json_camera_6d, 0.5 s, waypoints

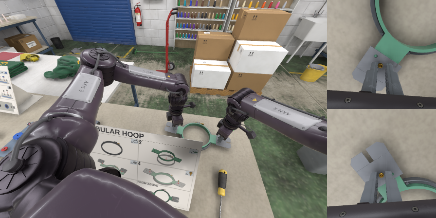R 300 154 659, 0 69 73, -73 50 -47, 13. L 62 98 712, 0 69 72, 20 71 -68, 13. Base. Head 34 46. Camera 624, 0 -69 -72
{"right": {"position": [0.300, 0.154, 0.659], "rotation": [0.685, 0.528, -0.502, -0.728, 0.497, -0.472], "gripper": 0.013}, "left": {"position": [0.062, 0.098, 0.712], "rotation": [0.980, -0.148, 0.136, 0.201, 0.705, -0.680], "gripper": 0.013}, "base": [0.000, 0.000, 0.000], "head": [0.599, 0.801]}

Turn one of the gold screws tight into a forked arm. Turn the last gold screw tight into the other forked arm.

{"right": {"position": [0.300, 0.154, 0.659], "rotation": [0.985, -0.128, 0.117, 0.173, 0.711, -0.682], "gripper": 0.013}, "left": {"position": [0.061, 0.097, 0.713], "rotation": [0.280, -0.693, 0.665, 0.960, 0.198, -0.198], "gripper": 0.013}, "base": [0.000, 0.000, 0.000], "head": [0.599, 0.801]}
